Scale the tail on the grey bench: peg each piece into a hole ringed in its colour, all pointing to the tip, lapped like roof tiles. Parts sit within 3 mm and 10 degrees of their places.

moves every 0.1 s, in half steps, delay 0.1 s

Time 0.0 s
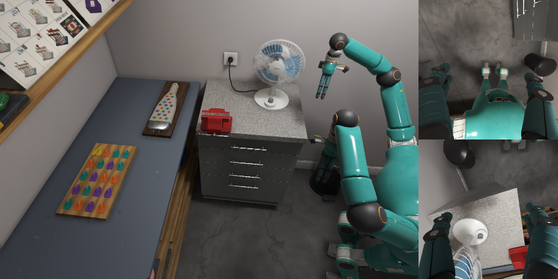C547 R640690513499600500462499407126t500425646i512574647m488574647e704669499 L610701402500600501538500593126t500575645i512426647m488426647e609671333

hold
R503506493 L500504493
R506514484 L497510482
R510522473 L497520468
R517532461 L496526456
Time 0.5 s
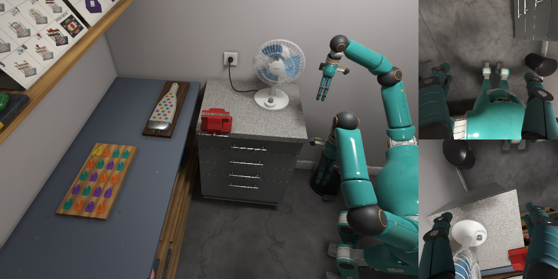C547 R641693511499600500462499407126t500425646i512574647m488574647e705669500 L610702399500600501538500593126t500575645i512426647m488426647e609672331

R522544448 L494534443
R525554438 L493542431
R526556433 L494540433
R526556433 L497534443
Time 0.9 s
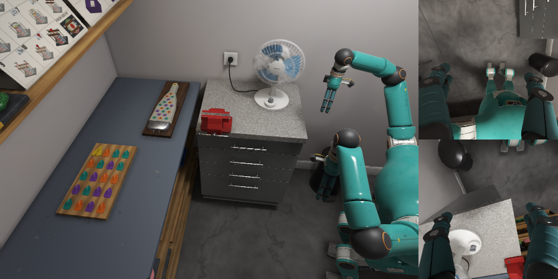C547 R646705497499600500462500407126t500425646i512574647m488574647e716673507 L609711384499600501538499593126t500575645i512426647m488426647e608679314

R525550441 L497524458e511514456
R520542452 L498516472
R516532464 L498510484
R510522476
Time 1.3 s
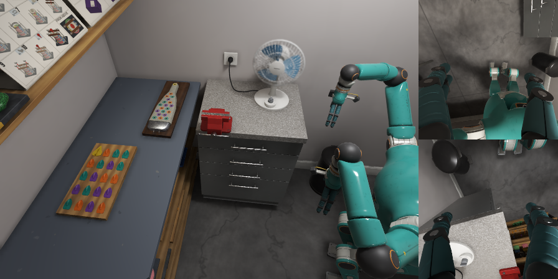C547 R651714486499600500462500407126t500425646i512574647m488574647e719676509 L608716378499600501538500593126t500575645i512426647m488426647e610682307

R505512487
hold
hold
R500500500
R500496500 L500496500
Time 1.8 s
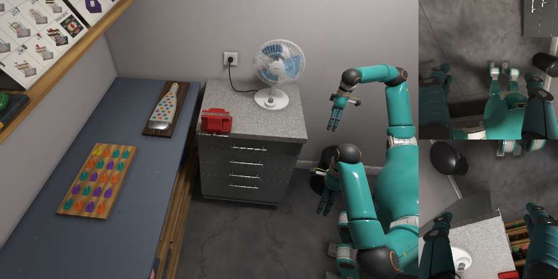C547 R652716484499600500462500407126t500425646i512574647m488574647e720676510 L608716377499600501538500593126t500575645i512426647m488426647e610682307

R500484500e505484497 L501484502e487506506
R502470499e509466491 L503470500e479504512
R502460499501500502500e509454489 L500460500e482494513
R502450499e508452487 L499452498e486486515
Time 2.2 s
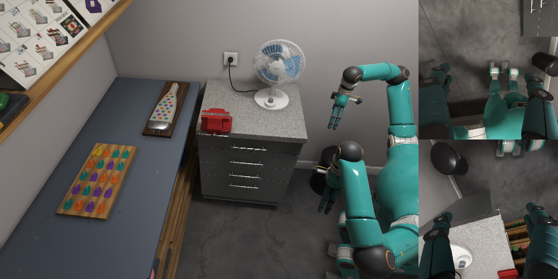C547 R652711484499600500462500407126t500425646i512574647m488574647e721670508 L608711377499600501538500593126t500575645i512426647m488426647e607682309

R500454500e505454489 L500454500e491482511
R500462500e504456492 L500460500501500502500e494478509
R500458500e506454491 L501458502e496474508
R500456500e506454491 L502458499e496472508
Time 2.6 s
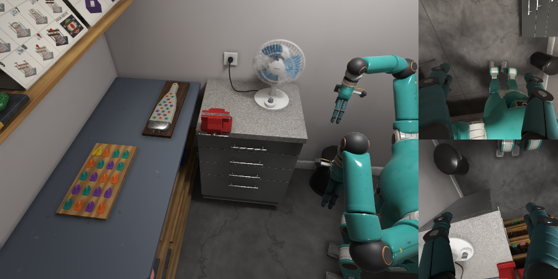C547 R652701484499600500462500407126t500425646i512574647m488574647e722659506 L608700377499600501538499593126t500575645i512426647m488426647e605677311

R500460500e506454491 L500460500e499470506
R500460500e508454490 L500460500e502464503
R500462500e508454490 L500460500e504462502
R500464500e509454491 L500464500e504462499
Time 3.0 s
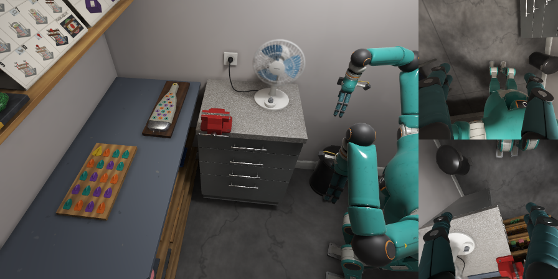C547 R652692484499600500462500407126t500425646i512574647m488574647e723651504 L609692377499600501538499593126t500575645i512426647m488426647e605671312

R500462500e508452490 L500462500e507460500
R500462500e508452490 L500462500e507460500
R498466501e508450490 L500466500e507464500
R498474501e505450489 L498476501e508464497
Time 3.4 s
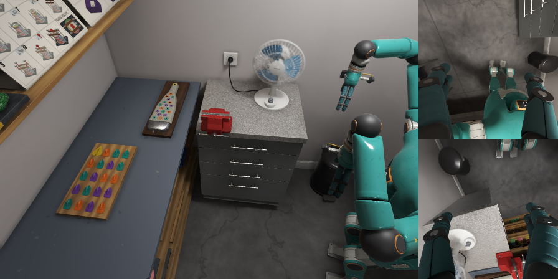C547 R652684484499600500462499407126t500425646i512574647m488574647e724641502 L609683377499600501538499593126t500575645i512426647m488426647e607662312

R498488501e503466493 L497490502499500498500e505476497
R498502501499500498500 L496502501
hold
R498498501 L500498500
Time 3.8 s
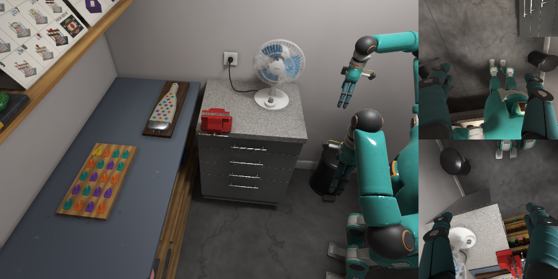C547 R652681484499600500462500407126t500425646i512574647m488574647e724633500 L608681378500600501538500593126t500575645i512426647m488426647e608658311

hold
hold
hold
hold
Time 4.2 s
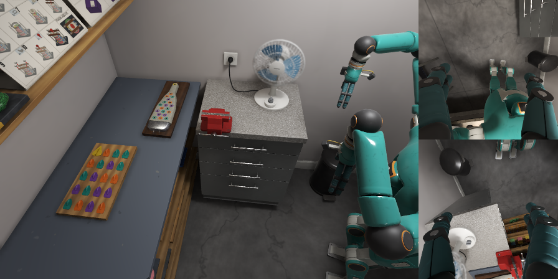C547 R652681484499600500462499407126t500425646i512574647m488574647e724634500 L608681378499600501538500593126t500575645i512426647m488426647e608658311

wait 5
R501498502
R504496502500504503500
R505494504500506503500
R507492507500508503500
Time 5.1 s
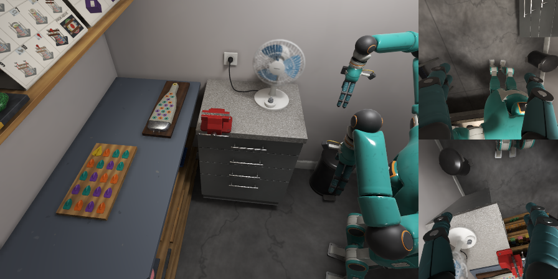C547 R652680485498600499460499408126t500425646i512574647m488574647e725634501 L608681378499600501538500593126t500575645i512426647m488426647e608658311

R509488509498512504500e517498500
R510488508496514505500e522498499
R511486509496516505500e524502503
R514486512496518505500e525506507
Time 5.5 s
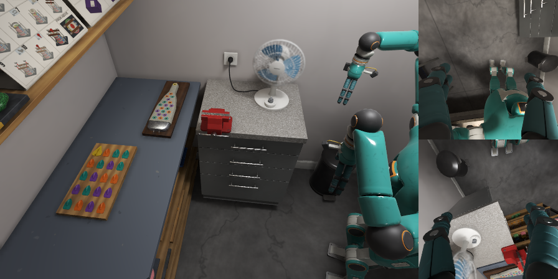C547 R654678486495600498452496412126t500425646i512574647m488574647e728634501 L608681378499600501538500593126t500575645i512426647m488426647e608658311

R516484513496520508500e529508506
R518484512494522509500e532510507
R518484512493524507500e530512508
R518484512490526507500e531512510
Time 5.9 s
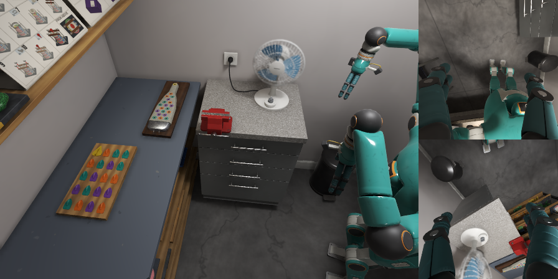C547 R658674489488599494437488423126t500425646i512574647m488574647e736637503 L608681378499600501538500593126t500575645i512426647m488426647e608658311

R518486512489526508500e531518513
R520488511489526508500e531520513
R519490509486526508500e529524514
R516488506483526507500e526524513
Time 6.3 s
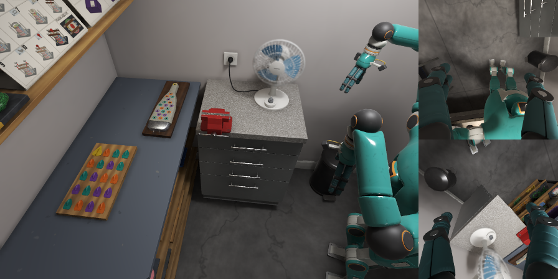C547 R662671491480597488424476439126t500425646i512574647m488574647e743641506 L608681378499600501538500593126t500575645i512426647m488426647e608658311

R515492504482526505500e523528516
R513492501481526504500e520530518
R510494498481524504500e515532518
R508496494478522503500e513532518
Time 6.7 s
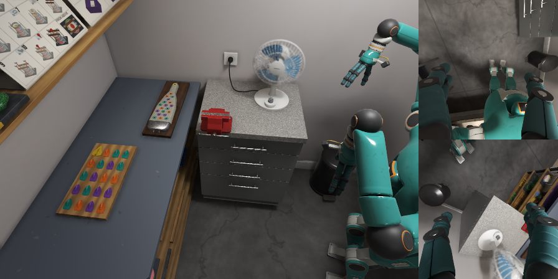C547 R665669492473594479416467457126t500425646i512574647m488574647e747646509 L608681378499600501538500593126t500575645i512426647m488426647e608658311

R506496491477522502500e507534520
R505496487478520501500e501532522
R502498482479518498500e495532521
R497496478478516496500e487528519
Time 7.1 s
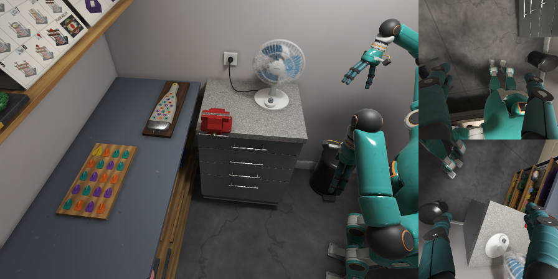C547 R666668488468589467411460480126t500425646i512574647m488574647e748655515 L608681378499600501538500593126t500575645i512426647m488426647e608658311

R494496475478514493500e482528520
R495494472481512494500e479524519
R494494467481510494500e475522517
R494492463481508491500e472520515
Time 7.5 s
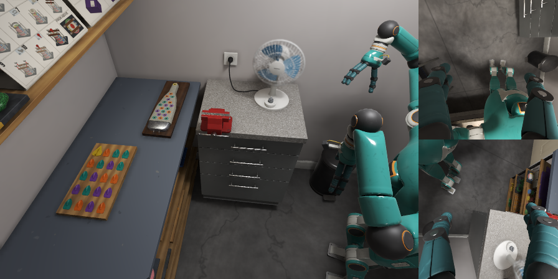C547 R665667483468585458408462493126t500425646i512574647m488574647e745660518 L608681378499600501538500593126t500575645i512426647m488426647e608658311

R494492460485508489500e465512513
R496490459489508488500e465504510
R496490456491506487500e466500507
R494490457491506487500e462496505
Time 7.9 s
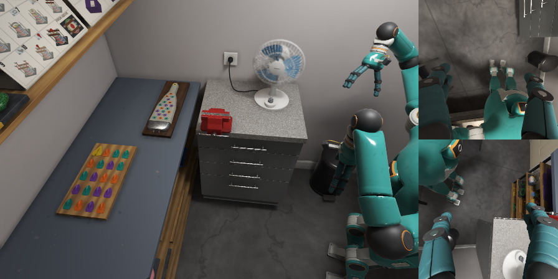C547 R664665473473582450404471503126t500425646i512574647m488574647e735662521 L608681378499600501538500593126t500575645i512426647m488426647e608658311

R481504462496510481500e447494505
R458532471504516470500e423496505
R438552478510520466500e407494500
R433558478515522470500e407492492
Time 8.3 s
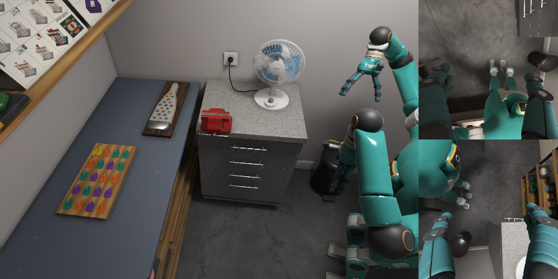C547 R657669466483586452401488512126t500425646i512574647m488574647e725661522 L608681378499600501538500593126t500575645i512426647m488426647e608658311

R442556477520522473500e412490486
R449552477524522476500e417486480
R454548476525520480500e424484475
R459546477526518484500e432484472
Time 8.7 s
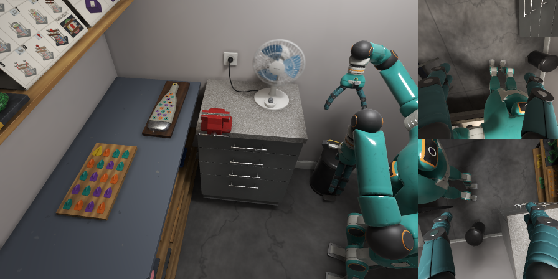C547 R645682462496595469404505528126t500425646i512574647m488574647e705659519 L608681378499600501538500593126t500575645i512426647m488426647e608658311

R465542481525518487500e440484471
R468536483526518492500e447482469
R474530484525516494500e455482471
R478526486524512496500e459482470
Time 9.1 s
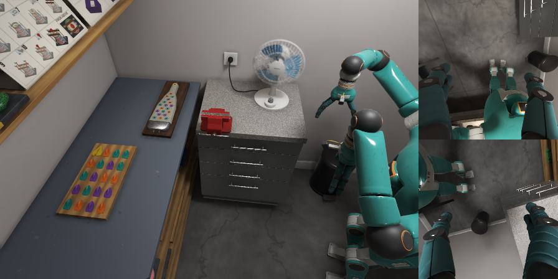C547 R637691458503600491410507544126t500425646i512574647m488574647e688654511 L608680378499600501538500593126t500575645i512426647m488426647e608658311

R480522489521512495500
R483518493519510499500
R488514494516508501500
R492510496512506499500
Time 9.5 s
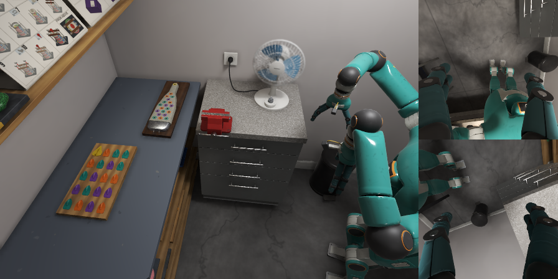C547 R633696456505600505414501552126t500425646i512574647m488574647e681652505 L608681378499600501538500593126t500575645i512426647m488426647e608658311

R493508497507504500500e492490489
R496506498506502501500
R499500498
hold
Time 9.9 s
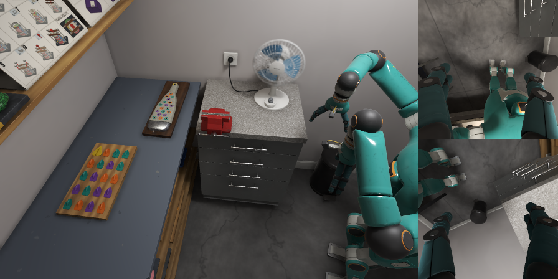C547 R632697456505599510415499553126t500425646i512574647m488574647e680651503 L608681378499600501538500593126t500575645i512426647m488426647e608658311

hold
hold
B502501501
B507502502
B512503503
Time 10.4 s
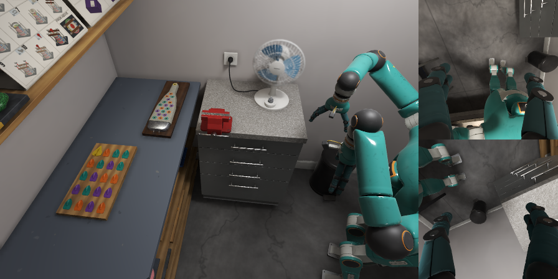C547 R632697455504599510415499553126t500425646i512574647m488574647e679651503 L608680377499600501538500593126t500575645i512426647m488426647e607658311

B518504505
B523505507
B528507508
B533509509
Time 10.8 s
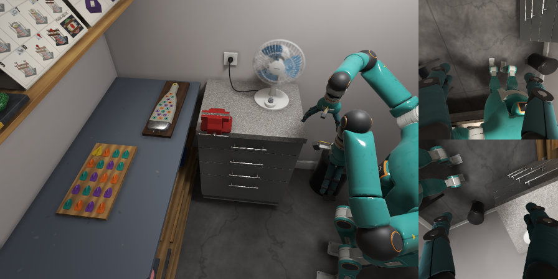C547 R619697455504599510414499551126t500425646i512574647m488574647e666651504 L597681377499600501536500593126t500575645i512426647m488426647e598658311

B538510511
B543511512
B547512514
B550513515
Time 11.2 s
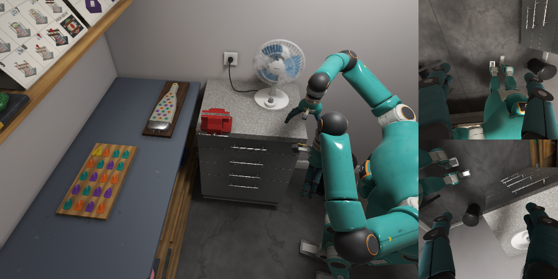C547 R601697454504599510413499549126t500425646i512574647m488574647e649651504 L581681375499600501533500594126t500575645i512426647m488426647e586658309

B554514516
B557515516
B560515517
B563516518
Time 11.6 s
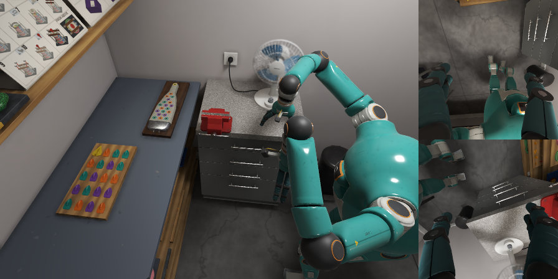C547 R572697451504599510410499544126t500425646i512574647m488574647e619651504 L557681371499600501528500596126t500575645i512426647m488426647e566658306

B565517519
B567518520
B568518520
B570518520
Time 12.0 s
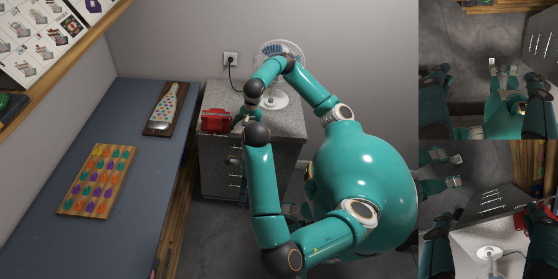C547 R538697446503599510408499539126t500425646i512574647m488574647e583651502 L528681365499600501522500598126t500575645i512426647m488426647e541658301

B570518520
B570519520
B569519520
B569518520
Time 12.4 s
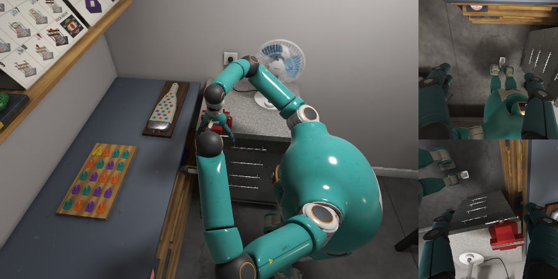C547 R502697439502599510406499533126t500425646i512574647m488574647e543651497 L497681357499600500516500599126t500575645i512426647m488426647e514658294

B568518520
B566517519
B564517518
B562516518
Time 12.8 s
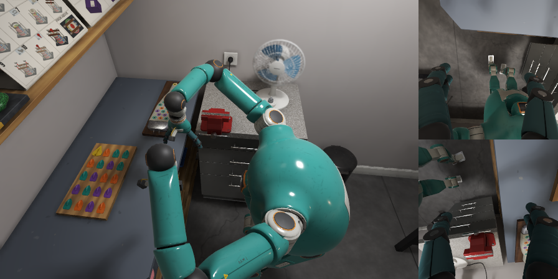C547 R469697429502599510404499527126t500425646i512574647m488574647e506651489 L468681347499600500510500599126t500575645i512426647m488426647e489658285

B559515517
B556515516
B553514515
B549513515
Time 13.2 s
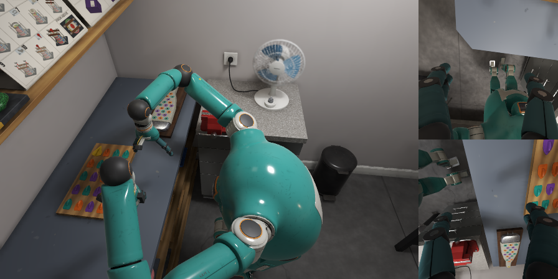C547 R440697419501599510402499522126t500425646i512574647m488574647e473651481 L443681338499600500505500600126t500575645i512426647m488426647e468658276

B545511513
B540510512
B536509510
B531508509
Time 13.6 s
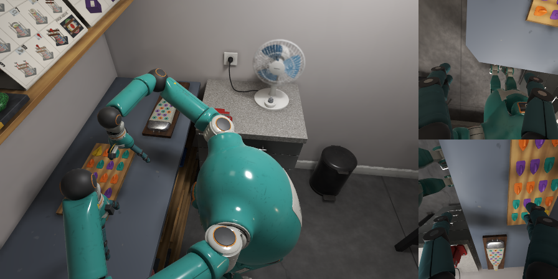C547 R417697410501599511402499518126t500425646i512574647m488574647e444651472 L424681329499600500501500600126t500575645i512426647m488426647e448658267

B526507508
B521505506
B516504504
B510502503
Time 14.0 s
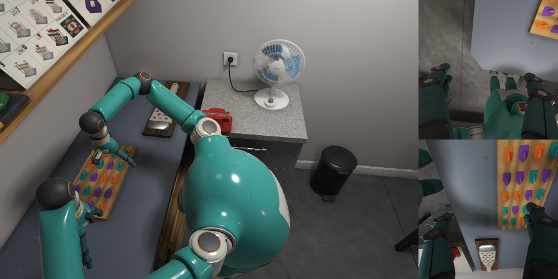C547 R407697406501599511401499516126t500425646i512574647m488574647e434651469 L415681324499600500499500600126t500575645i512426647m488426647e442658264

hold
hold
hold
hold
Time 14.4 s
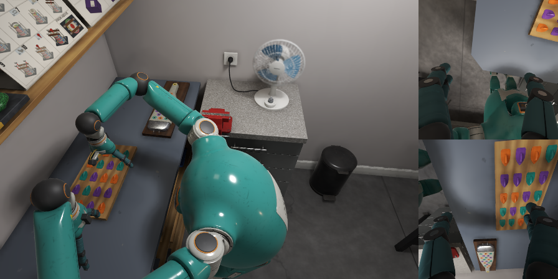C547 R406697405501599511401499516126t500425646i512574647m488574647e431651468 L415681324499600500498500600126t500575645i512426647m488426647e440658263

hold
hold
hold
R495504511t500501500i500499500m500499500
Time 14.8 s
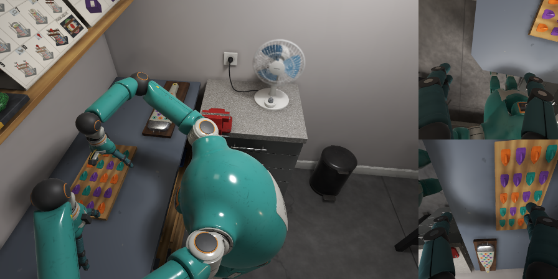C547 R406697405501599511401499516126t500425646i512574647m488574647e431651468 L414681324499600500498500600126t500575645i512426647m488426647e440658263

R486510525t500510500i500490500m500490500
R476518539t500512500i500488500m500488500
R470522551t500511499i500489499m500489499
R461528566t500508499i500490499m500490499
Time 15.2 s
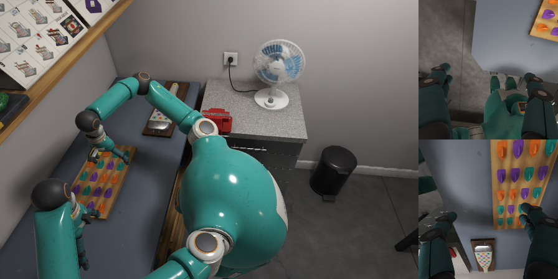C547 R401700413501599511401499516107t500437646i512561647m488561647e433654473 L414681324499600500498500600126t500575645i512426647m488426647e440658263

R455534578t500506500i500489500m500489500
R451538583500498500500t500506500i500488500m500488500
R449538585t500506500i500488500m500488500
R448540586t500507500i500488500m500488500e520520532
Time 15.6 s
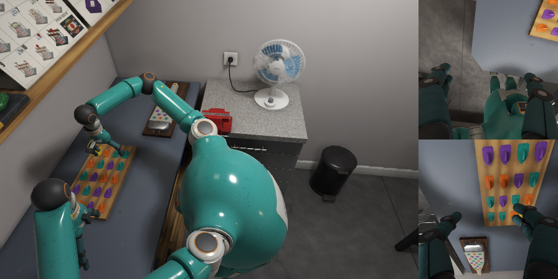C547 R391707429501599510401499515088t500444646i512549647m488549647e435659480 L414681324499600500498500600126t500575645i512426647m488426647e440658263

R449544587t500508500i500488500m500488500e517520527
R451546586t500509500i500488500m500488500e511524522
R452546581t500509500i500488500m500488500e506522515
R456548573t500509500i500488500m500488500e502520510
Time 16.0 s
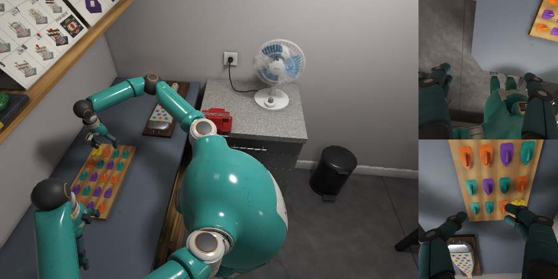C547 R380717448501599510401499515064t500454646i512535647m488535647e439664486 L414681324499600500498500600126t500575645i512426647m488426647e440658263

R463546563t500509500i500488500m500488500
R473544546t500512500i500488500m500488500
R481540533t500512500i500489500m500489500
R490528517t500512500i500495500m500495500
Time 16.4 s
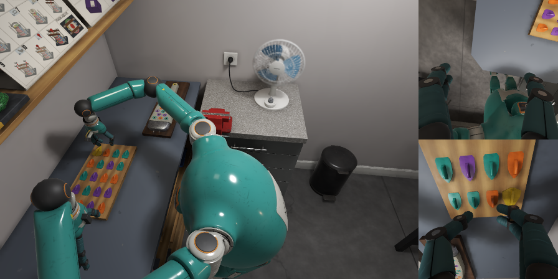C547 R372728461501599510401499515034t500468646i512520647m488520647e439670488 L414681324499600500498500600126t500575645i512426647m488426647e440658263

R496518505t500512500i500495500m500495500
Rt500512500
R500502500t500507498i500493498m500493498
Rt500503500i500499500m500499500
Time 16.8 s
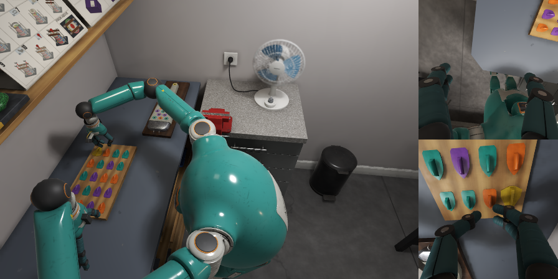C547 R372731462501599510401499515017t500481646i512515647m488515647e438671488 L414681324499600500498500600126t500575645i512426647m488426647e440658263

R500500500t500506498i500496499m500496499
Rt500514495i500491497m500491497
Rt500501501i500502501m500502501
hold
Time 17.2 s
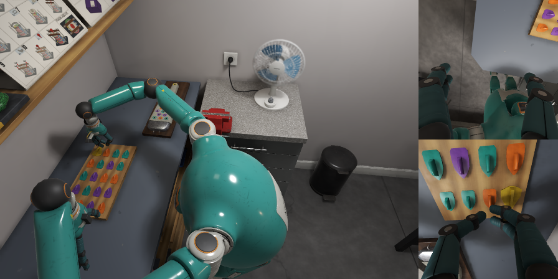C547 R372731462500599510401499515001t500490643i512509645m488509645e439671488 L414681324499600500498500600126t500575645i512426647m488426647e440658263

hold
Rt500497501
Ri500501500m500501500
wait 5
R497510500
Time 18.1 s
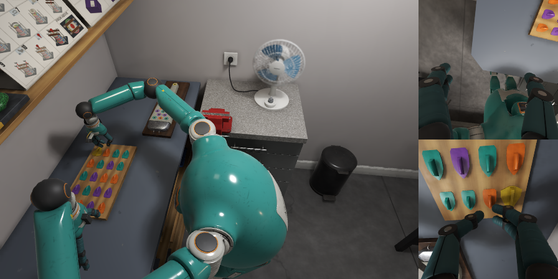C547 R372731462500599510401499515013t500484646i512515647m488515647e439671488 L414681324499600500498500600126t500575645i512426647m488426647e440658263

R496522498500498500500
R494530499
R494532499
R497530500
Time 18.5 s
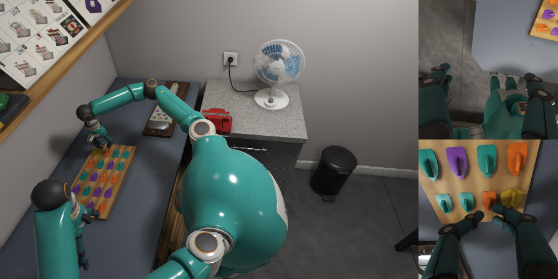C547 R371736462500599510401499514013t500484646i512515647m488515647e437673488 L414681324499600500498500600126t500575645i512426647m488426647e440658263

R500526500
R500518500
R500512500
hold
